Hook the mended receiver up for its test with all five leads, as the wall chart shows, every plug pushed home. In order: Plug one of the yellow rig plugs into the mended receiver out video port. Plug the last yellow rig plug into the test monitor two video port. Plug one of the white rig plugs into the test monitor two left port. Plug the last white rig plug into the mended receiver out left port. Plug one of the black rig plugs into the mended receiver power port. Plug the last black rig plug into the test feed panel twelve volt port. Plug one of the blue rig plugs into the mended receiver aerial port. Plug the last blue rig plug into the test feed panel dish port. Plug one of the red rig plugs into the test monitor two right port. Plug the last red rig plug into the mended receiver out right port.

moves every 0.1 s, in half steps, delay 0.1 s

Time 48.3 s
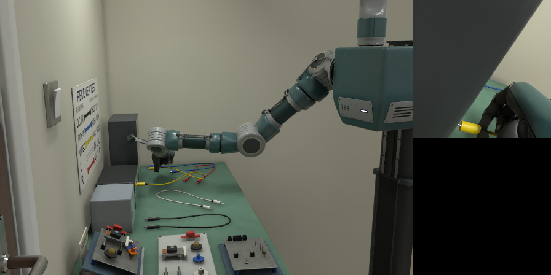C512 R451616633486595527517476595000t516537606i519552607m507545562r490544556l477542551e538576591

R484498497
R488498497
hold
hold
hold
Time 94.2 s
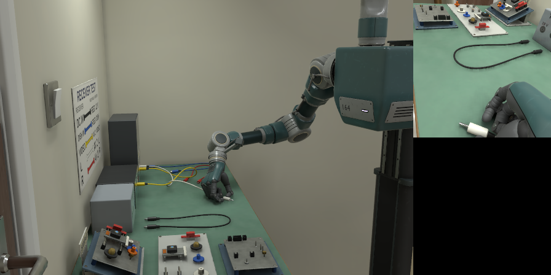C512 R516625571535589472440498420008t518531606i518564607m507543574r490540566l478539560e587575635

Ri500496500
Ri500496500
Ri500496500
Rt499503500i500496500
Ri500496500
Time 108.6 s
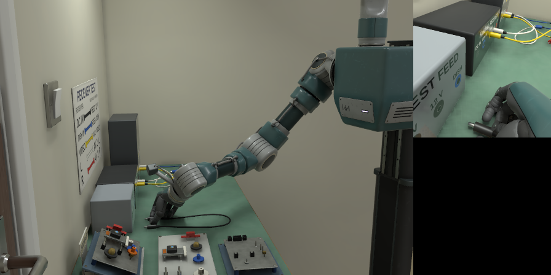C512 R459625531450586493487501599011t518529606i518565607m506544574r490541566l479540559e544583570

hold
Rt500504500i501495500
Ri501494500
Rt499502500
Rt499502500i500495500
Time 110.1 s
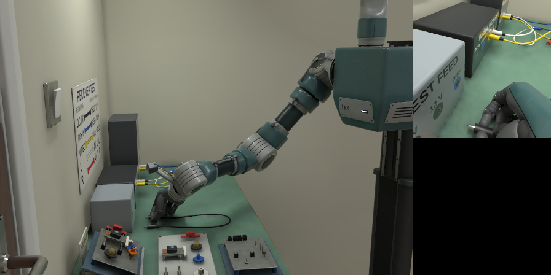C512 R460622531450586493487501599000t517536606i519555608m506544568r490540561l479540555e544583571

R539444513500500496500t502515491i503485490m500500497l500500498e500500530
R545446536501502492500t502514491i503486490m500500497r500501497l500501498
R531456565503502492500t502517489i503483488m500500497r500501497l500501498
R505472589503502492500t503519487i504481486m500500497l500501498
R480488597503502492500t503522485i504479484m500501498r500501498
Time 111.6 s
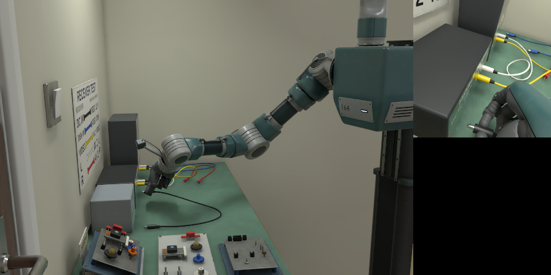C512 R453614559459591495489501599000t518535606i519555608m506545563r490543555l478542550e541578589

hold
hold
R492504501502504494500
R484508503503508490500
R482506501
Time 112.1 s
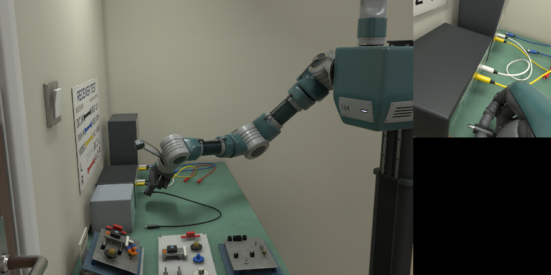C512 R451615560462592497492500600000t518535606i519555608m506545563r490543555l478542550e539577586

R488502497500504496500
R494498500
hold
hold
hold
R502498498
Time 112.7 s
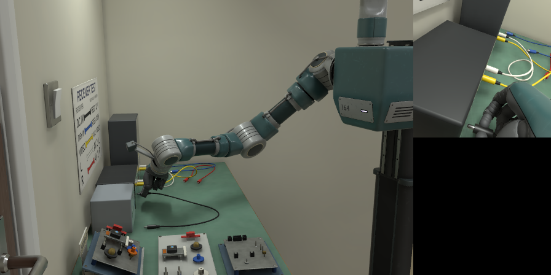C512 R449616560463593498493500600000t518535606i519555608m506545563r490543555l478542550e537576584

R502498498500500502500
R500498498
R498498498
R494498498
R492496497
R492496497
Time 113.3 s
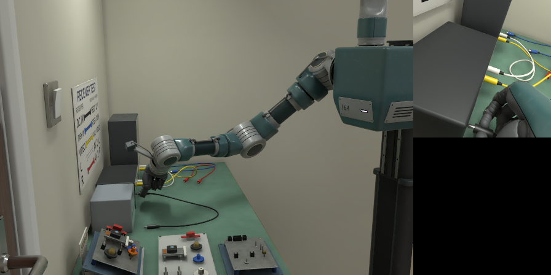C512 R448615560463593498493500600000t518535606i519555608m506545563r490543555l478542550e537576583

R490498497t502515492i503486491
R486498495t503517490i504484489
R484498495t503520488i504482487
R482498495t504522486i505480485
R480496496t505524484i505478482
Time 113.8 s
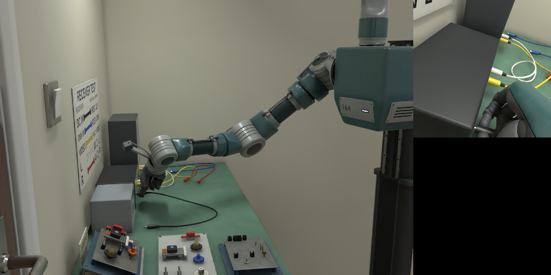C512 R447615560463593498494500600000t515536605i519555608m506545563r490543555l478542550e536575582

Rt506524483i506477481
Rt507524484
R490498497
hold
hold
R498498498t504513493i503486492
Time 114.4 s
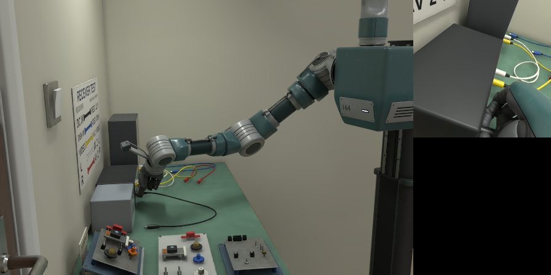C512 R445615559463593498494500600000t514536605i519556608m506545563r490543555l478542550e535574580

R502498498t500500499i500499500
R504498500t500499500i500501500
R504498498t500498500i500502500
R512500499t500497500
R520500500t500497500i500502499
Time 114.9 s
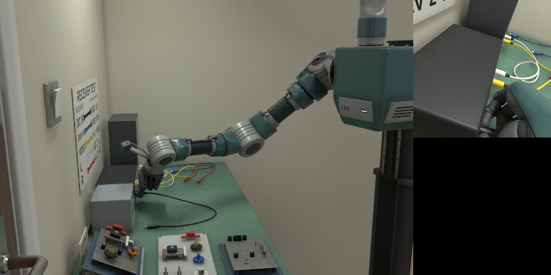C512 R445615559462593497493500600002t514535605i518558609m506545563r490543555l478542550e535574581

R524500500t501495500i499505499m500499504r500498504l501498503
R524502500t502498501i499506499m500498507r500499503l500499503
R522502500t503500501i500504500m500498507r500498506l500499504
R522502500i500501500m500499507r500499503l500499503
Ri500499500m500500505r500497504l501498504
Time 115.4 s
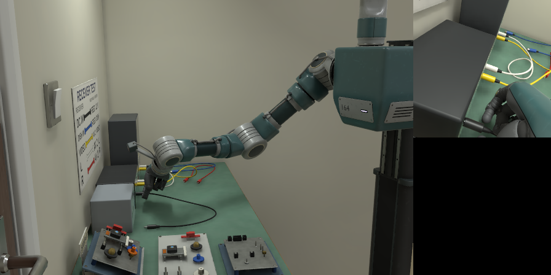C512 R450616559462593497493500600007t516531606i518564608m506543569r490541560l478541554e538577584

Rr500498504
Ri500499500l501499504
Rl500500502
Rm500500501r500501501l500500502
Rt500504500i500495500r500501501
Rr500501501
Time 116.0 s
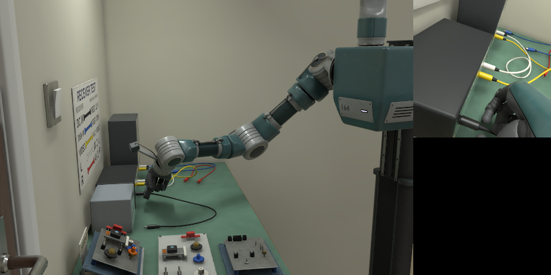C512 R451616559463593497493500600006t517532606i518563608m506543574r490539565l478539559e539578585

Ri501495500
Ri501495500
Rt501501500i501495500
Rt501502500i500499500
Rt500502500i499501499
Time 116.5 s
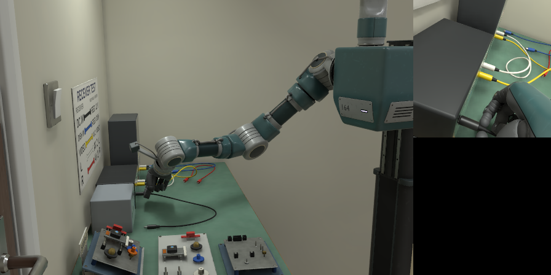C512 R451616560463593497493500600000t517536606i519556608m506543574r490540566l478539560e539578585

Rt500503500
Rt500505497i501492496m500500499r500500499l501500499
Rt502511493i503486493m500500497r500500497l501500497
Rt502516488i504481488
Rm500500497r500500497
Ri504483489m500500497r500500497l501501497
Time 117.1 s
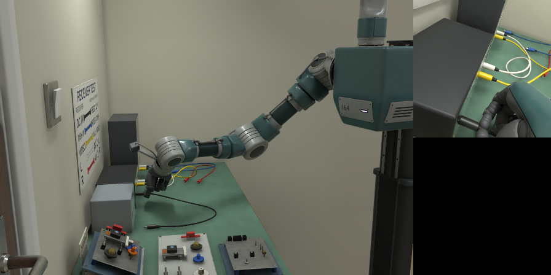C512 R451616560463593497493500600000t518539605i519553606m506543571r490540563l479539557e539578585

R502498498t502516490m500500497
Rm500500497r500500497
Rm500500497r500501497l500500498
R500498498
R496498498t503517489m500500497r500501498l500500498
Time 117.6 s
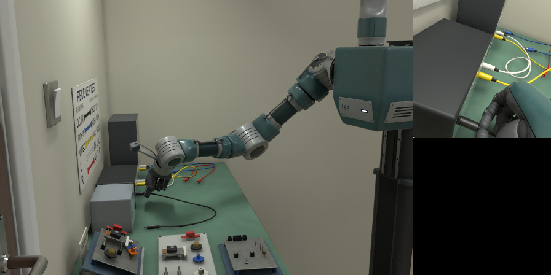C512 R451616560463593498494500600000t518539605i519553607m507543567r490540559l479540554e539578585

R492498497
R490498497m500501498r499501498l500501498
R486496495
R482496495
R480496494m500501498r500502499l500501499
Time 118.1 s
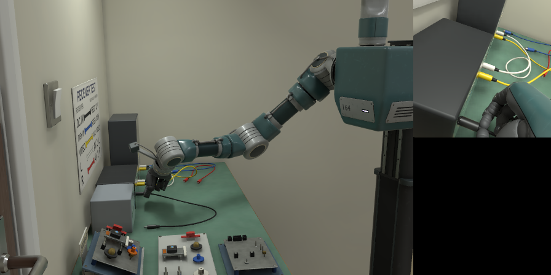C512 R451616560463593498494500600000t517539605i519553607m507544564r490541556l478541551e538577583

R476496494
hold
R477494492
hold
hold
R490496497t502515491i503485491m500500501r500500501l500500501e494494505
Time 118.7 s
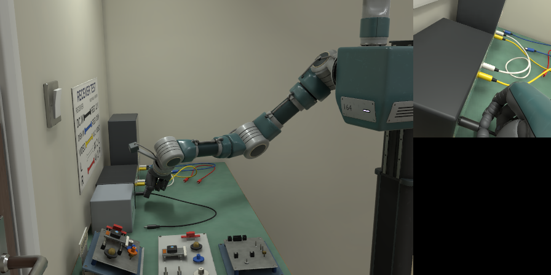C512 R451616560463593498494500600000t517539605i519553606m507545562r490543556l478542550e538577583

R502498500t501506497i501494497m500499505r500499502e501498516
R504498500t500496500i499505500m500499510r500498505l501498504
R504496498t500493502i498509501r500498509l501498505
R504490498t501492502i499510501r500498507
R508482499m500499503l500499503
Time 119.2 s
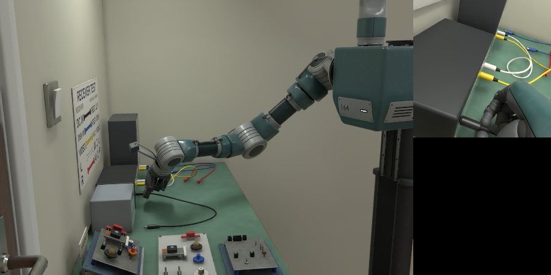C512 R451616559462593497493500600002t517534606i518559607m507544571r490541563l479540555e538577585

R512472501t500498500i500502500m500500502r500500502
R514466497i500499500l500500502
R516464481500500502500
R517462457500500506500l501500502
R524458430499498510500
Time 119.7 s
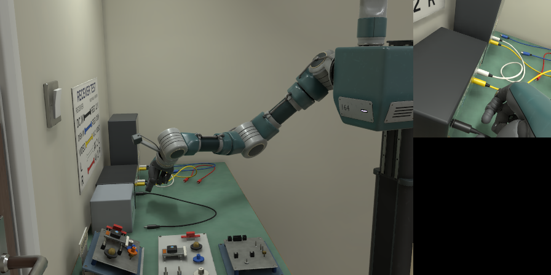C512 R454608556461592497493500600007t517531606i518563608m507544574r490541566l478539558e538577585

R531456412499496512500
R537464395499496514500l500500501e496504448
R539480385499496516500e501506436
R539510385499496516500e512512431
R537540395499496514500e521518434
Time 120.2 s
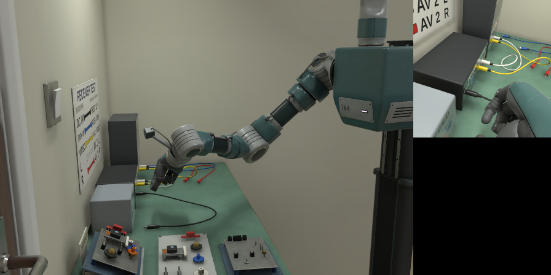C512 R462602531450587495490500600007t517531606i518563608m507544574r490541566l479539560e539579571

R529562420499498512500e524520446
R518566445499498508500e523516460
R512558471500498504500e518512477
R509544485498498502500
R504524494
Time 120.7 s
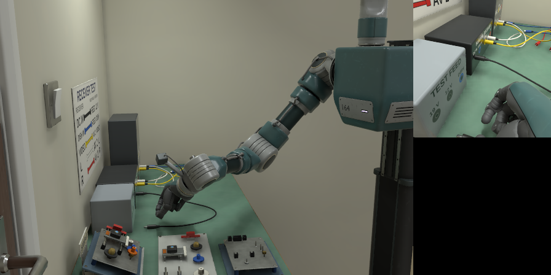C512 R466616518445584494489500599007t517531606i518563608m507544574r490541566l479539560e544582562

R502508498
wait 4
R502498500
hold
hold
R492510499t500497500i499503500
R482524499502498500500
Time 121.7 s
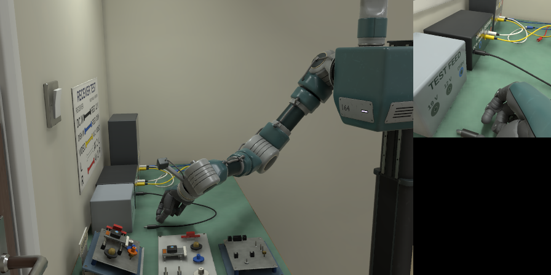C512 R466617518445583493488501599007t517531606i518563608m507544574r490541566l479539560e544583562

R478532498
R484534499i500501500
R492528499
R498522500
hold
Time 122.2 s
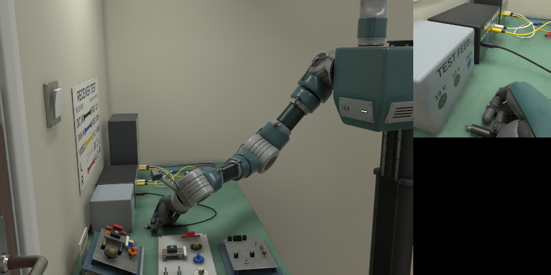C512 R461625518445584493488500599011t517528606i517566608m507544574r490541566l479539560e544582559

hold
R500506500t500500501i500499500
R500504500t500504501i501495500
R502502500
Rt500504501
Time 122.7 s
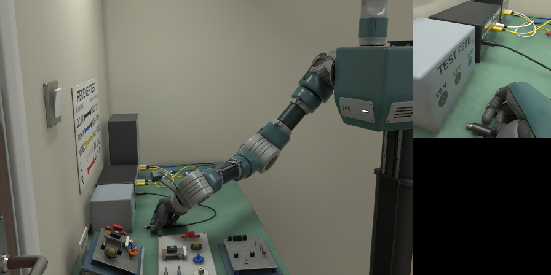C512 R461625517445584493487500599009t518530606i518563608m507544574r490541566l479539560e544582559

Ri500495500
Rt499502500
Rt499503500i500495500
Rt499503500i500495500
Rt499504500i500499500
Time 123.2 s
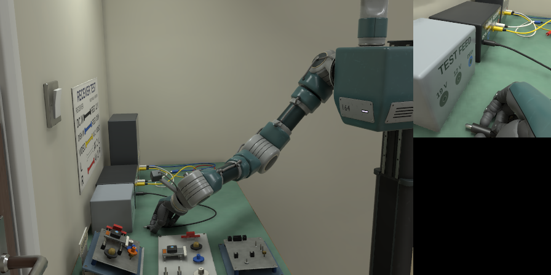C512 R461625517445583493487500599002t518533607i518557608m507544574r490541566l479539560e544582559

R502504502t501510495i502491495m500500499r500500499l500500499
Rt502520488i504482487m500500497r500500497l501500497
Rt503526482i506476481
Rm500500497r500500497
R504498500m500500497r500500497l501500497
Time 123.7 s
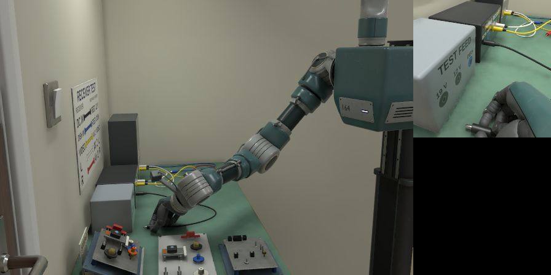C512 R461625517445583493488500599000t518536605i519555608m507544571r490541563l479539557e544582559

R506484500m500500497r500500497
R512468501m500500497r500500497
R522452502500500498500t503520487i505480486m500500497r500500497l500500498
R534446505500500494500t502516490i504483489m500500497l500500498e494498520
R545442516501502490500t502513493i503486492m500500497r500501497l500500498
